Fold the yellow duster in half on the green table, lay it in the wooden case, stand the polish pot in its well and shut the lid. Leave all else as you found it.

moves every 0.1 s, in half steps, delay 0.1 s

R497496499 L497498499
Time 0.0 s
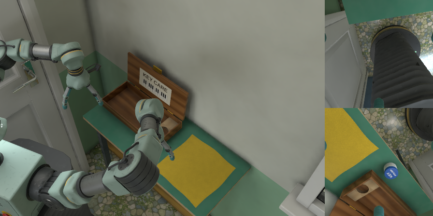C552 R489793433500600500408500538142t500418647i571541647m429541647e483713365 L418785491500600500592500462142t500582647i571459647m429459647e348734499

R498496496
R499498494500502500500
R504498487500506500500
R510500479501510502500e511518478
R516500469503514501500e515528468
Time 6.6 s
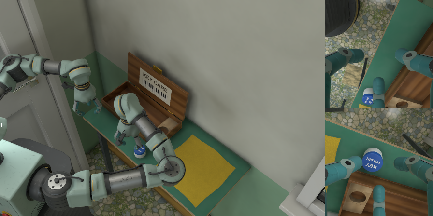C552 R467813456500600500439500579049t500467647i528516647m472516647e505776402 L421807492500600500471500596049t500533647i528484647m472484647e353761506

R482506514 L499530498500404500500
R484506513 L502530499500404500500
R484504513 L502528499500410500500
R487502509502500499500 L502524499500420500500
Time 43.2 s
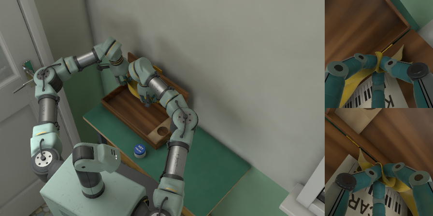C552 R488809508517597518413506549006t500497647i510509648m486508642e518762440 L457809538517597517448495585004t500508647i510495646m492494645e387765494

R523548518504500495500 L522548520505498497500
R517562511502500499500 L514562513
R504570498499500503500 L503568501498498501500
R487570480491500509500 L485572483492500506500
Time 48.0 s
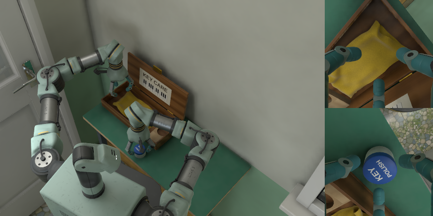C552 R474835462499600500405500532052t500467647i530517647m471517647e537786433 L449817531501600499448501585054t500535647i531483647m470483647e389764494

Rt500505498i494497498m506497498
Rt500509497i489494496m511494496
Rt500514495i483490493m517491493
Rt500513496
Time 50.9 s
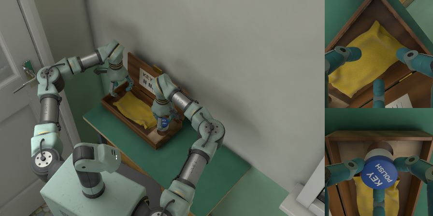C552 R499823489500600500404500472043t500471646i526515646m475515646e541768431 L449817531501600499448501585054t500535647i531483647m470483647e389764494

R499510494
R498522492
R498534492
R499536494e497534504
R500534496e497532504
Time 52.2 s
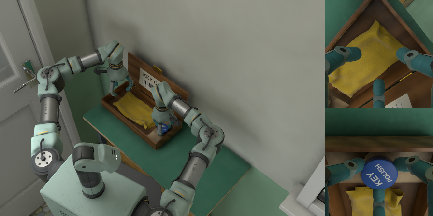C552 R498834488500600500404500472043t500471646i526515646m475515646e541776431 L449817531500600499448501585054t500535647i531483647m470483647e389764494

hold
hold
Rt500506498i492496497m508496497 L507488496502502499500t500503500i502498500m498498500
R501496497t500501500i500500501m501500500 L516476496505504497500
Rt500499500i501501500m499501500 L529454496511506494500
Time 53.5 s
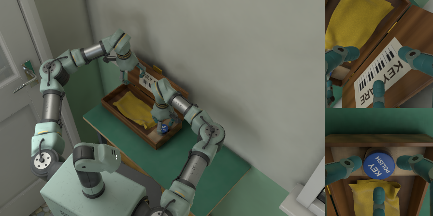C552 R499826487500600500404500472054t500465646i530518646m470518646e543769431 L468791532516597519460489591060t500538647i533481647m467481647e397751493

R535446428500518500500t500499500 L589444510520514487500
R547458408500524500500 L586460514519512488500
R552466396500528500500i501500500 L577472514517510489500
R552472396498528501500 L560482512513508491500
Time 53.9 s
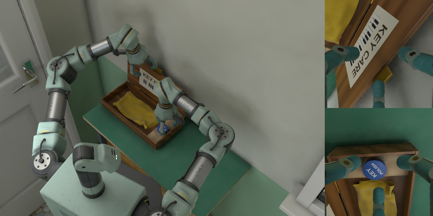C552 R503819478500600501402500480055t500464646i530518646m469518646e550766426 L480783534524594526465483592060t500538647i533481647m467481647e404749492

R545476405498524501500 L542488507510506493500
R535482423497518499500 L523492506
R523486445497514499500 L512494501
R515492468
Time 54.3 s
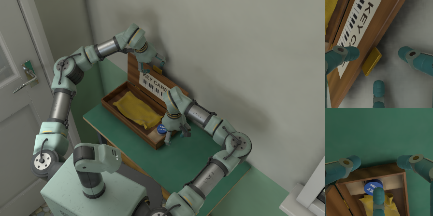C552 R511815463500600501400500494056t500464646i531518646m469518646e562766416 L489781535528591531468479592060t500538647i533481647m467481647e410749492

R507494483
hold
R500496496500500500500
hold
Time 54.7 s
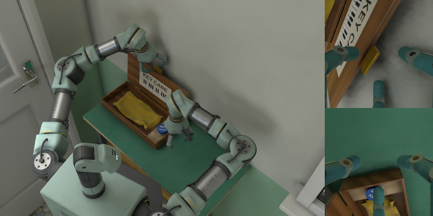C552 R512814459500600500400500497056t500464646i531518646m469518646e564765413 L489780536529591531468479592060t500538647i533481647m467481647e410749492

R499498498
hold
hold
L496498497
R498500501
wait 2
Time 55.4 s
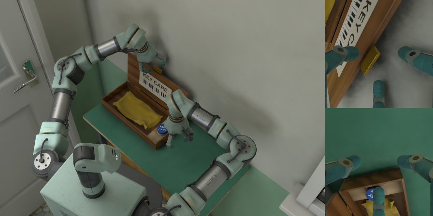C552 R512814460500600500400500497056t500464646i531518646m469518646e564765413 L489780536529591531468479592060t500538647i533481647m467481647e410749492

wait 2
L499506498
L499514498
L501528497
L501536497500502500500
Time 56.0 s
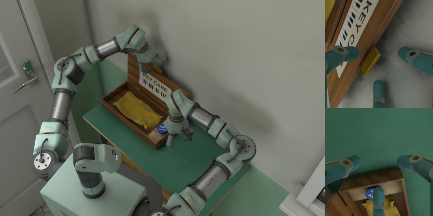C552 R512815460500600500400500497056t500464646i531518646m469518646e564766414 L489782536529591531468479592060t500538647i533481647m467481647e410751492

L496538493
L488532486
L476518472
L462508457
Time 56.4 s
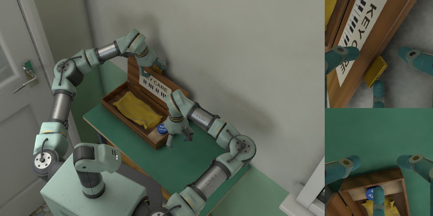C552 R512815460500600500400500497056t500464646i531518646m469518646e564766414 L489787535529591531469479593060t500538647i533481647m467481647e408754493

L452500442
L445500429
L443508419e436516499
L441522411e434526498
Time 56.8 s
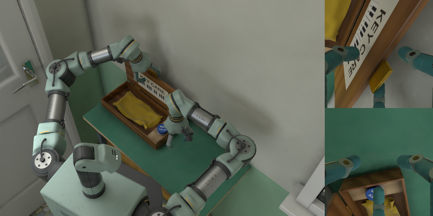C552 R512815460500600500400500497056t500464646i531518646m469518646e564766414 L481789527529590531469478592060t500538647i533481647m467481647e396755494

L440540410
L441556411500500500500
L444572418502500499500
L449584427501500497500
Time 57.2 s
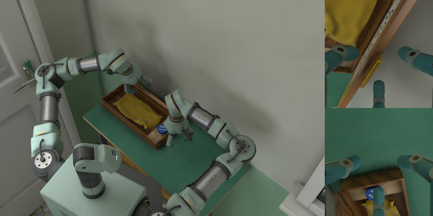C552 R512815460500600500400500497056t500464646i531518646m469518646e564766414 L472795513529590531469478592061t500538647i534480647m467481647e385761493

L455594440503500496500
L461598450503500496500i498501499
L468596460503500496500
L477590469503500496500
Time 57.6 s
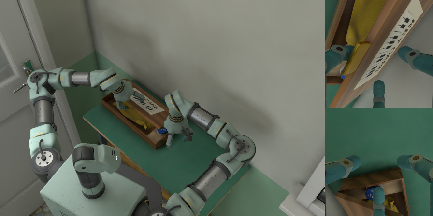C552 R512815460500600500400500497056t500464646i531518646m469518646e564766414 L465810504531589533468477592061t500538647i534480647m467481647e377771492

L484578477
L489564483504500498500i498501500
L494548489
L496536493504500498500i497501500
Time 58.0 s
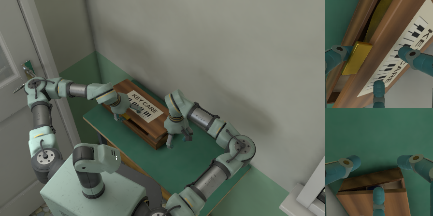C552 R512815460500600500400500497056t500464646i531518646m469518646e564766414 L462823501532588534468476592061t500538647i534481647m467481647e374778491

L499524494
L497516495
L499510494
L497506495
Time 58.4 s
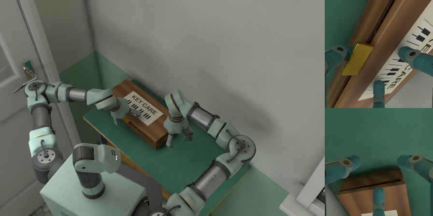C552 R512815460500600500400500497056t500464646i531518646m469518646e564766414 L461827501533588535467476591060t500538647i533481647m467481647e373781490

L499504494
L497502495
L497502495
hold
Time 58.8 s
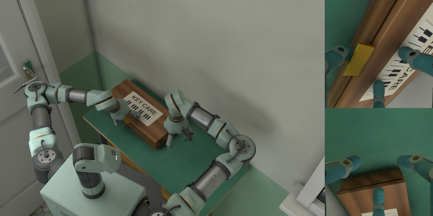C552 R512815460500600500400500497056t500464646i531518646m469518646e564766414 L461828500533587535467476591060t500538647i532482647m467481647e372781490

hold
hold
Li499500499
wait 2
L495496491
L490496485i499500500
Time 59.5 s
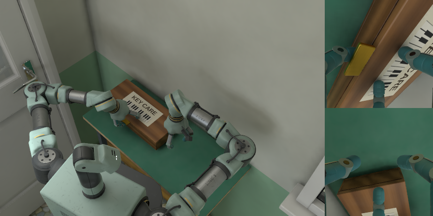C552 R512815460500600500400500497056t500464646i531518646m469518646e564766414 L461829500533587535467476591060t500538647i532481646m467481647e372782490

L483492475i500501500
L479484473
L480458474i501500500
L486430482
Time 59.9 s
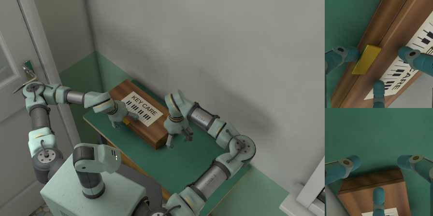C552 R512815460500600500400500497056t500464646i531518646m469518646e564766414 L459828498533587535467475591060t500538647i532481646m467481647e370781489

L493402490
L499388494e506432503
L500396496
L500414496
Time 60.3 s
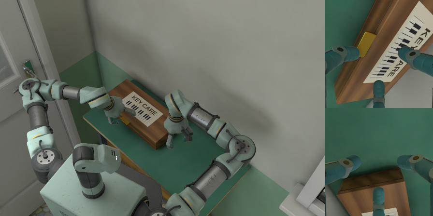C552 R512815460500600500400500497056t500464646i531518646m469518646e564766414 L457816496533587535467476591060t500538647i533481646m467481647e370774489

L500444496
hold
hold
hold
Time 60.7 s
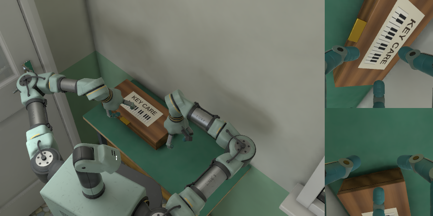C552 R512815460500600500400500497056t500464646i531518646m469518646e564766414 L457805496533588535467476591060t500538647i533481646m467481647e370767489

hold
hold
hold
L502496499
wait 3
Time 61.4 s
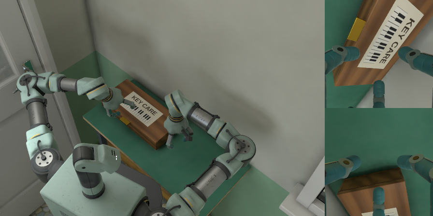C552 R512815460500600500400500497056t500464646i531518646m469518646e564766414 L457805496533588535467476591060t500538647i533481646m467481647e370767489

L501498497
hold
hold
hold
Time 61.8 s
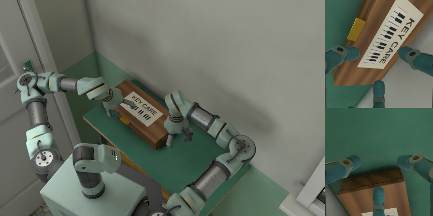C552 R512815460500600500400500497056t500464646i531518646m469518646e564766414 L457805496533588535467476591060t500538647i533481646m467481647e371767489

hold
hold
hold
hold
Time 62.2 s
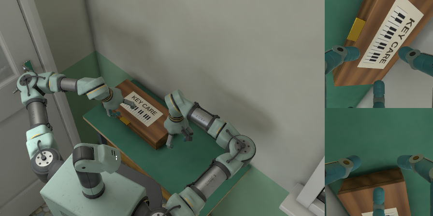C552 R512815460500600500400500497056t500464646i531518646m469518646e564766414 L457805496533588535467476591060t500538647i533481646m467481647e371767489

done
